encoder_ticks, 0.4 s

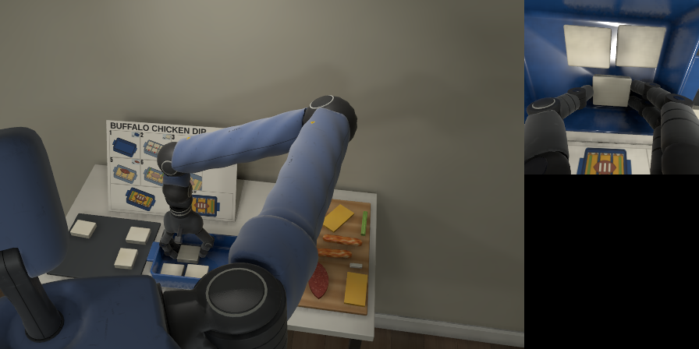R joints 84 39 -112 102 -66 -10 86, 704 -218 31, -1 0 -100, 40 91 0, 59, tips 0 -42 176, 15 40 178, -15 40 178. Torso joints 879. Camera -334 -163 1332, 69 -19 -70, -28 -96 -2
3004,2489,771,3207,1300,1936,3025,59,0,-42,176,15,40,178,-15,40,178,879

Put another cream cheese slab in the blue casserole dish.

3005,2489,770,3208,1301,1935,3025,68,0,-47,177,15,44,178,-15,44,178,879
